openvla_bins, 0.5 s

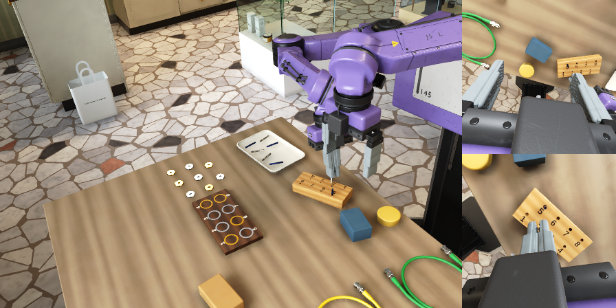R 252 42 1091, 16 92 36, -96 23 -16, 4. L 233 7 874, 11 80 59, -57 -43 70, 94. Camera 778, -10 -80 -59

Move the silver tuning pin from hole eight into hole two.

128 132 131 128 128 128 0 128 128 128 128 128 128 255
